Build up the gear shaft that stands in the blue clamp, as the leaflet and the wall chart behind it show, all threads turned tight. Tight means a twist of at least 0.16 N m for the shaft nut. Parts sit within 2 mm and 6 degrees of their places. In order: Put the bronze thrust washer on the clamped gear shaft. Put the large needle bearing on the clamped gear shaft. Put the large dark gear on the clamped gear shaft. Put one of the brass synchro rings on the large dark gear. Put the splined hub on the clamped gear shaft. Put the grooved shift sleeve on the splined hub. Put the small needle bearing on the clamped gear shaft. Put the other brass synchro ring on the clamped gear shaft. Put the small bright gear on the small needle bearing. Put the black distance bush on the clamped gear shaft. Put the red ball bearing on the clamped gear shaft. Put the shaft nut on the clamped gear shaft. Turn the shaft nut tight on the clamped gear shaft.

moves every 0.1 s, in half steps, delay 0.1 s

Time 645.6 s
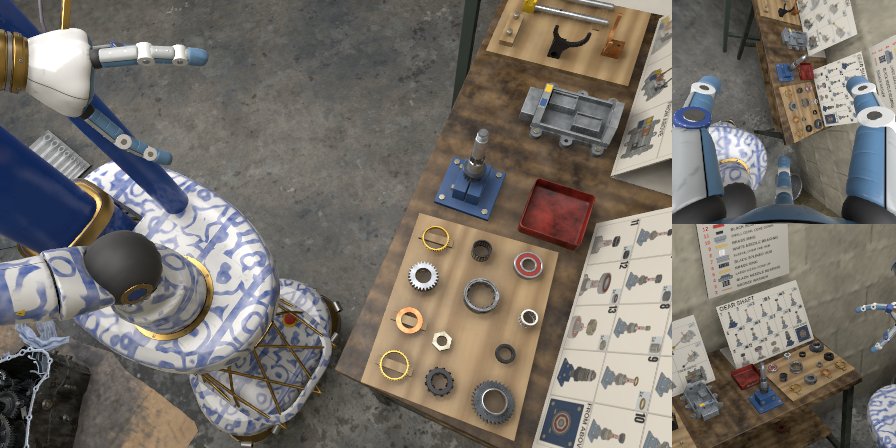C565 R438616348570567525545485412142t500418647i571541647m429541647e348613278

hold
B503504500
B511514500
B518524500
B519526500
B513518500
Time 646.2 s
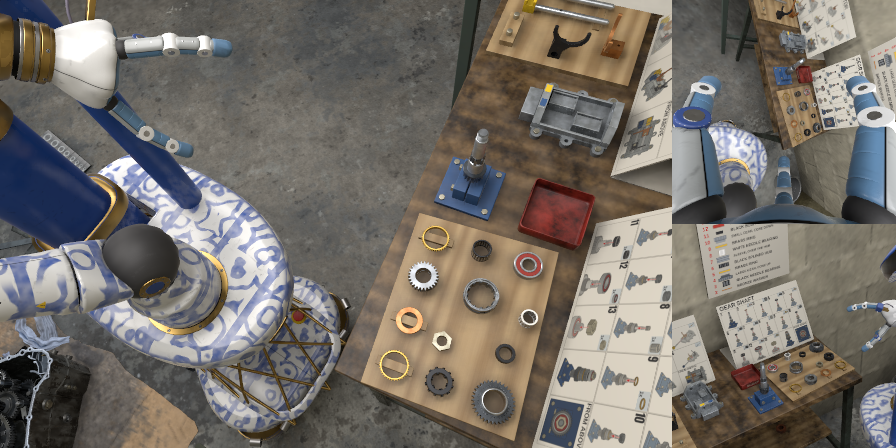C565 R447616351570567525545485412142t500418647i571541647m429541647e355613281

hold
hold
hold
hold
hold
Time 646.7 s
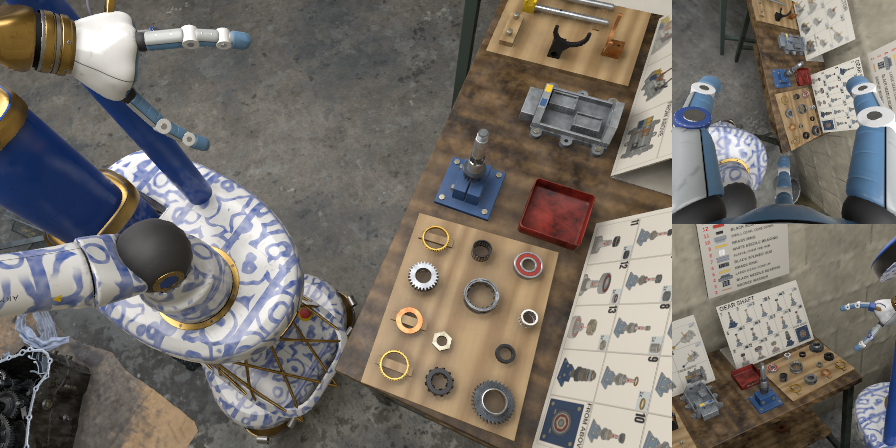C565 R450616353570567525545485412142t500418647i571541647m429541647e360613283

hold
hold
hold
R516508503t500505500i496498500m504498500
R532516506t500510500i491495500m509495500
R526512504t500512500i490494500m510494500
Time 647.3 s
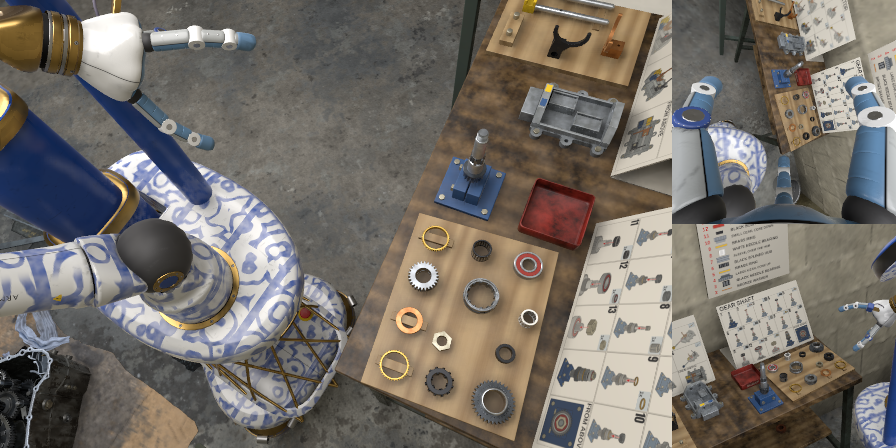C565 R452617353570567525545485412142t500421647i568540647m432540647e360612283

Rt500510500i491495500m509495500
Rt500507500i491495500m509495500
Rt500505500i491495500m509495500
Rt500505500i491495500m509495500
R500500500t500506500i491495500m509495500
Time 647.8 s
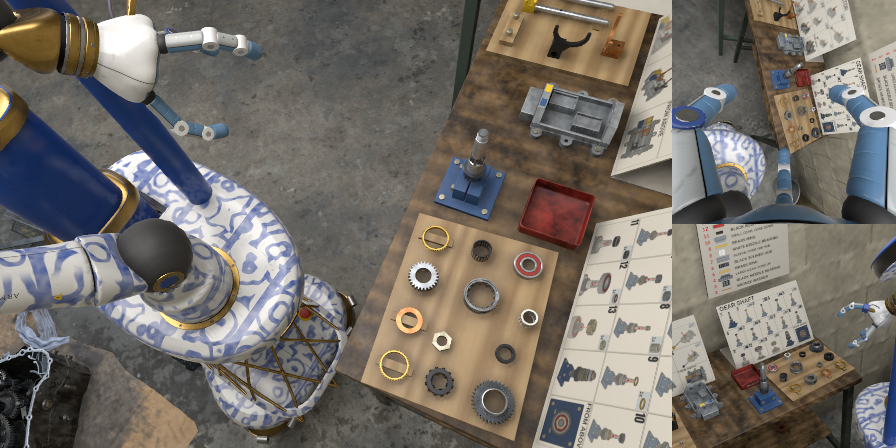C565 R454618353570567525545485412110t500435647i553531647m447531647e361611284

Rt500507500i491494500m509494500
Rt500508500i491494500m509494500
Rt500508500i490494500m510494500
Rt500508500i490494500m510494500
Rt500508500i490495500m510495500
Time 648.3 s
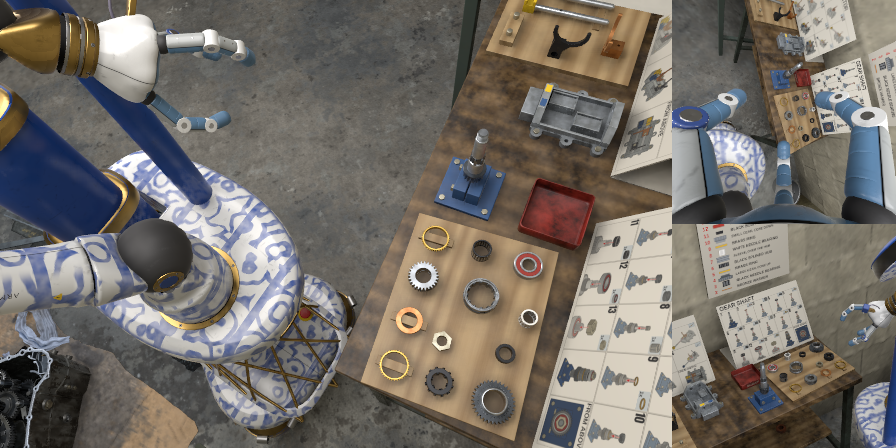C565 R454618353570567525545485412081t500446647i540523647m460523647e361611284

Rt500508500i495498500m505498500
Rt500511500i496498500m504498500
R504502500498498500500t500505499i498499499m502499499
R512506503492494499500t500508498i487492496m513492496
R520512503486490499500t500503500i499499500m501499500e505488514
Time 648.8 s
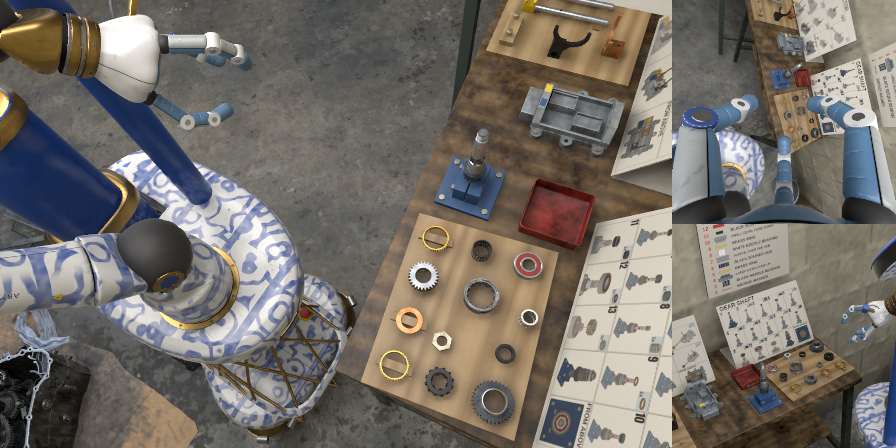C565 R455618353570567525546484413061t500459647i532519647m468519647e361611284

R530516504482486499500t500505500i495497499m505497499e504484524
R540522505476482498500t500502501i505503502m495503502e510478531
R550530501470478500500i504502501m496502501e516472535
R556536498464472500500e522470539
R563542494462468500500e525468542
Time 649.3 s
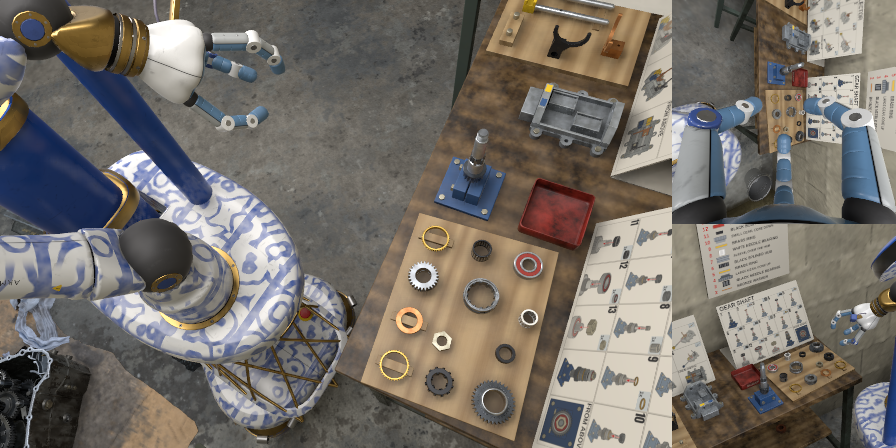C565 R465625354567572520559465427055t500463647i530517647m470517647e364606290

R569550490460464499500e531466546
R573558485456460501500e537464548
R576566475454456503500e545464549
R574570467454454503500e551466547
R573574459456452505500e555468544
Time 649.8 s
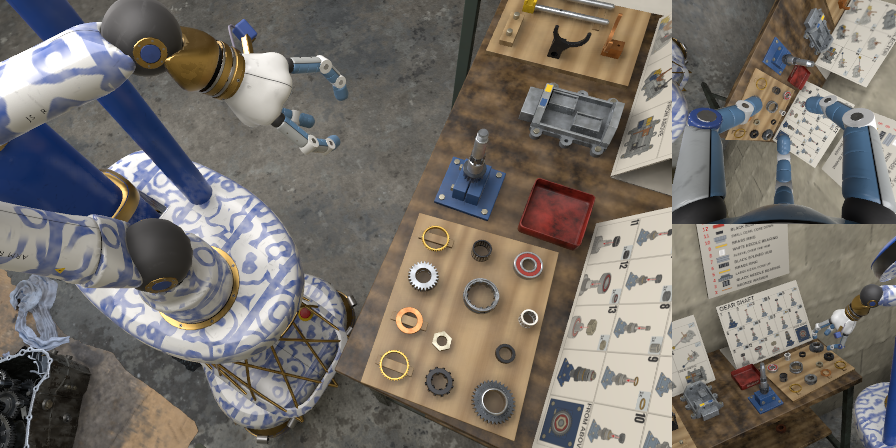C565 R484640350559580512579446472057t500463647i531518647m469518647e374596303

R569582450456450505500e561470542
R564586444457448507500e566474538
R554586437459448507500e568478532
R549588431461448508500e572482527
R541588426463450510500e573486521
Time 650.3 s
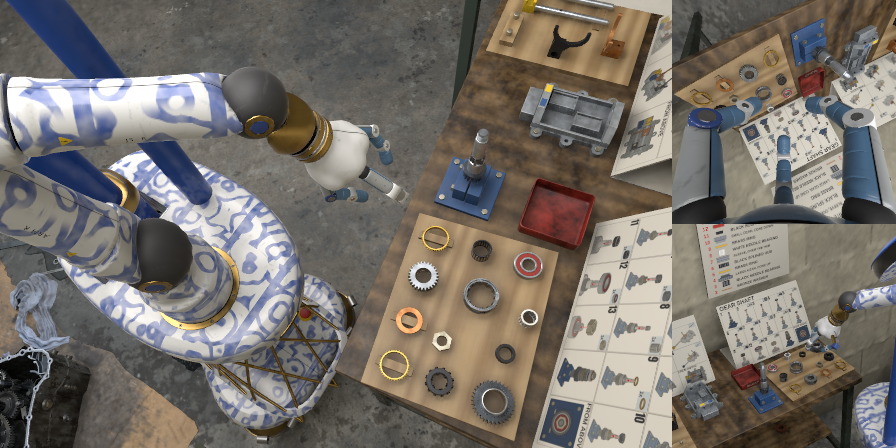C565 R501663335549587505581452533057t500463647i532518647m468518647e392588313

R529586426467452510500e571490515
R521584427469452510500e570492508
R513580429471454508500e566496502
R504572434475460508500e558500498
R498564438477464509500
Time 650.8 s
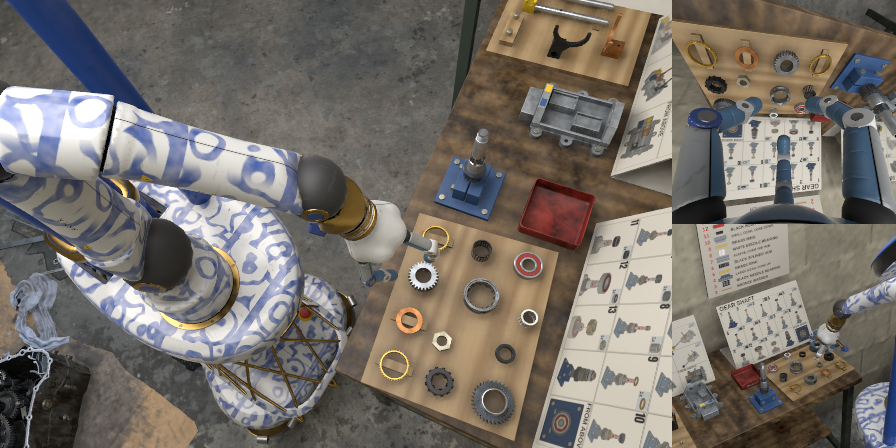C565 R508686315540592499560475576057t500463647i532518647m468518647e411586316

R495556446481468509500
R493550453484472507500
R490542461488476507500
R492530469490482505500
R495520478494488504500
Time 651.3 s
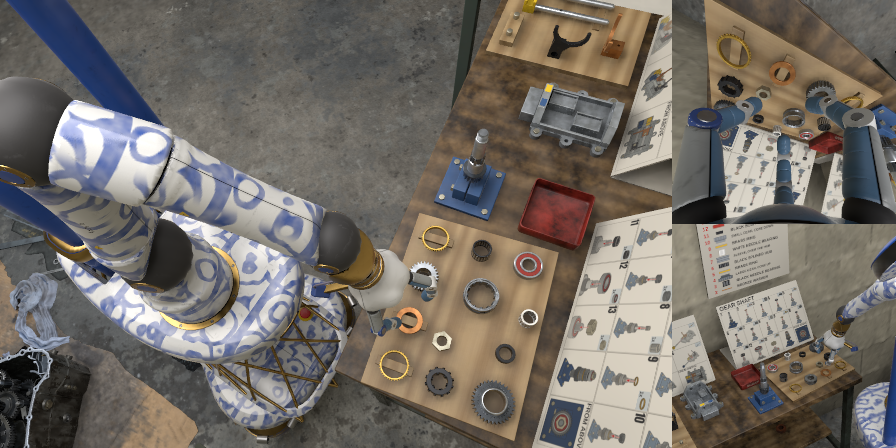C565 R506700303534594495539491592057t500463647i532518647m468518647e424587315

R497512488496492502500
hold
hold
hold
R504514500501502510500
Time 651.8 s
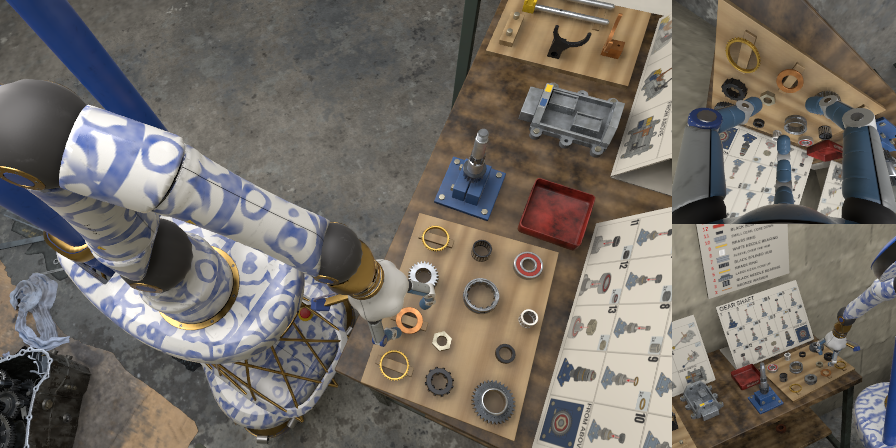C565 R505702300533594495534494594057t500463647i532518647m468518647e426587314

R510530503503500520500
R514544503504500528500
R512550501506500532500
R512552501506500532500
R512550503506500528500e579536481
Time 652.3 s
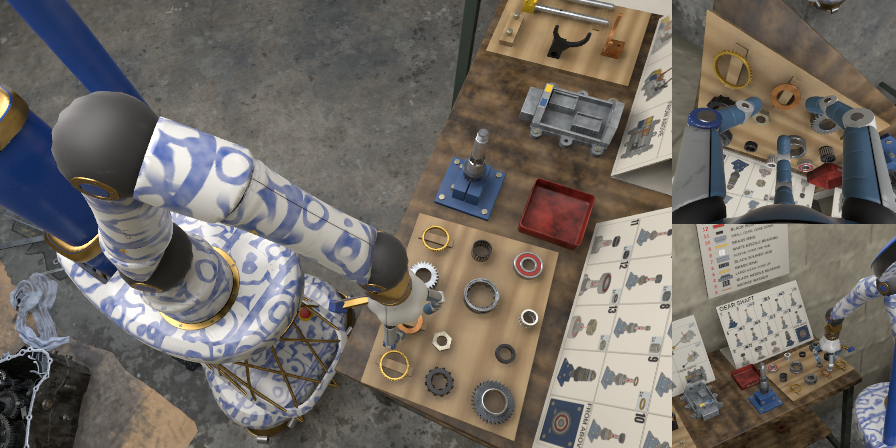C565 R507712301511599498535498594057t500463647i532518647m468518647e442591312

R508532503503500516500
hold
R498500500500500500500
hold
R500502500
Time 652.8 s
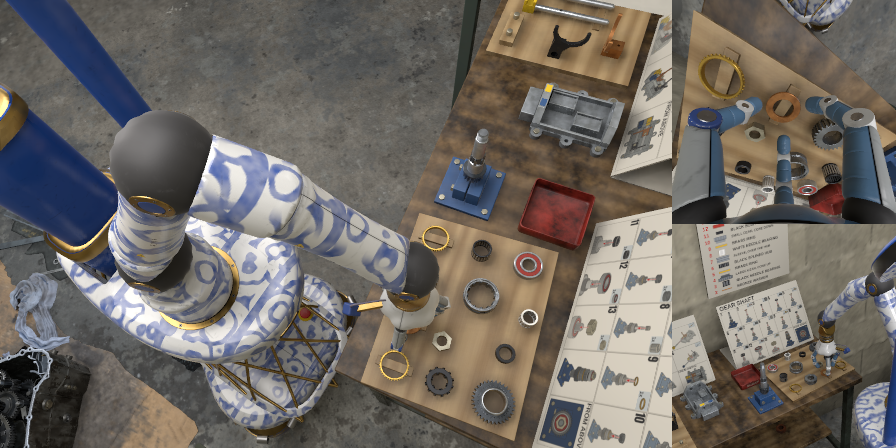C565 R508718301500600500535500594057t500463647i532518647m468518647e453596310

R500516500
R500530498
R502530498
R500520500
R498510500
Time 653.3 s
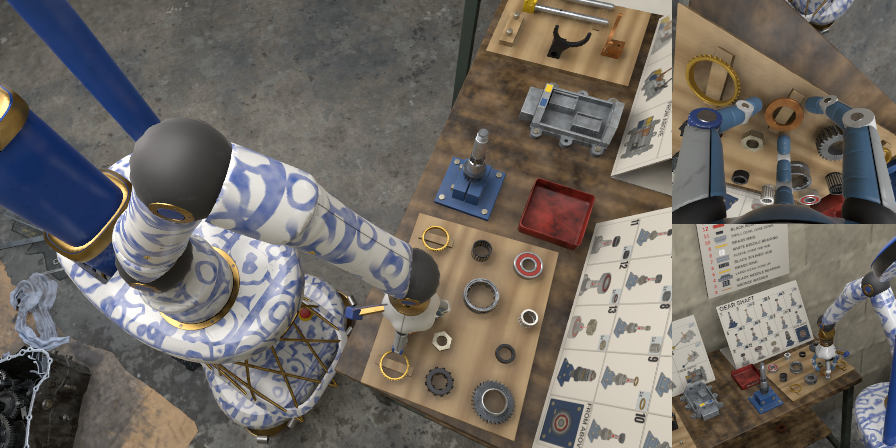C565 R509723301500600500535500594057t500463647i532518647m468518647e456598309

hold
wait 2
Rt500505500i495497500m505498500
hold
Rt500505500m505497500
Rt500505500i495497500m505497500
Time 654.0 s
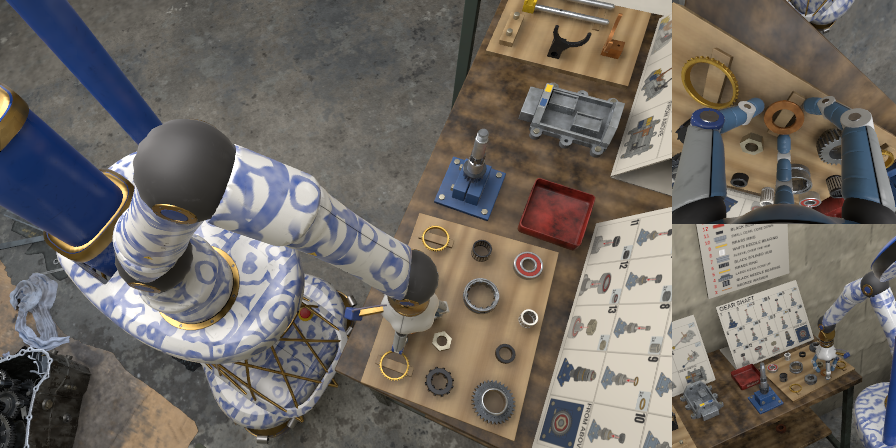C565 R508724301500600500535500594050t500467647i528516647m471517647e457599309

Rt500505500i495497500m505497500
Rt500501499i498499499m502499499
Rt500506498i492496497m508495497
Rt500511496i486492494m514492494
Rt500514495i482490492m518490492
hold
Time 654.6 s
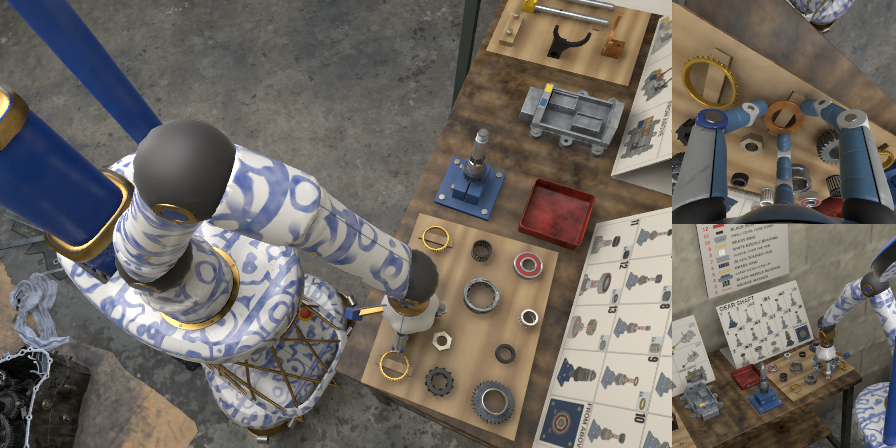C565 R508724301500600500535500594043t500470647i526515647m474515647e457599309

R500490500
R500472500i484490493
R503452508500498494500
R511438523503494484500
R518432539504490476500
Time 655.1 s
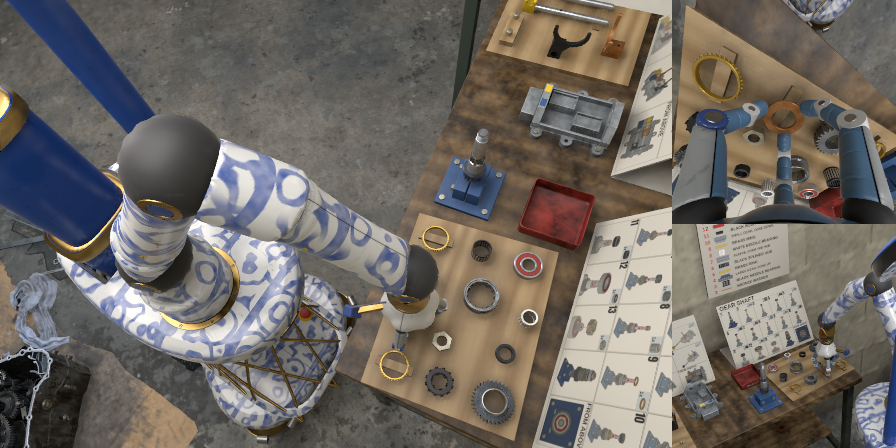C565 R509718301502600500535499594042t500471646i525515646m475515646e452596310

R521430549504484472500
R524432556502480472500
R528434560500478472500
R532434566498476476500
R534434570495474480500
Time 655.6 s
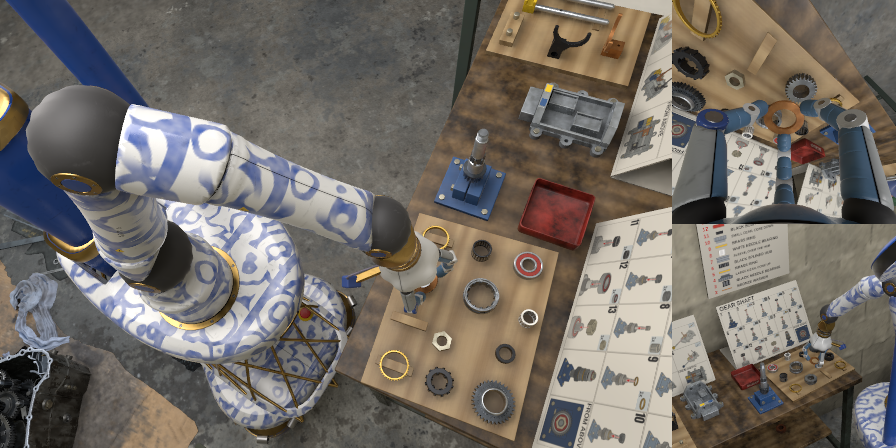C565 R515700315526596504519491598042t500471646i525514646m475515646e435589314

R534436570493474488500
R535436572492472494500
R539440575492472501500
R541444577491472509500
R543448581489474515500
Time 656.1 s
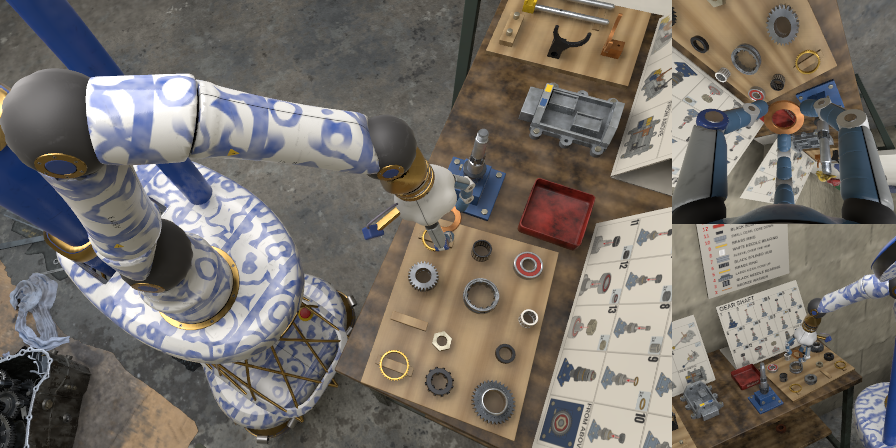C565 R525683334534594505494497600042t500471646i525514646m475515646e432588317

R543454581491476519500
R543466581492478524500
R543478581492480528500
R541494577494484528500
R534510564496488526500
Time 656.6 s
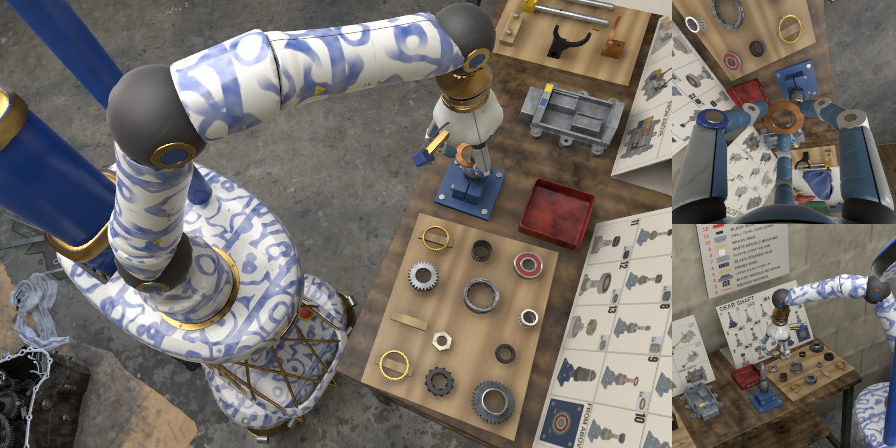C565 R535672356514599502472502596042t500471646i525514646m475515646e453597324

R523512544499492518500
R511508519499496508500
hold
hold
hold
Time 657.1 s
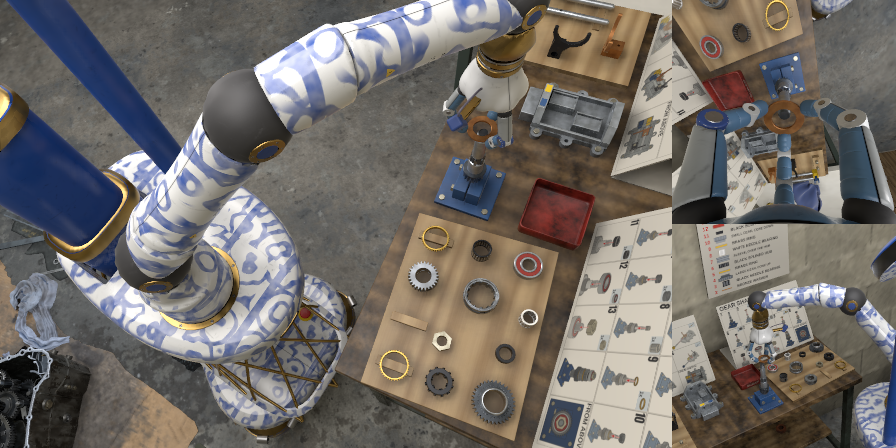C565 R540673366500600500466500594042t500471646i525514646m475515646e467608330

R506508506
R509520513
R509534511498500500500
R504546504e505508512
R500558502
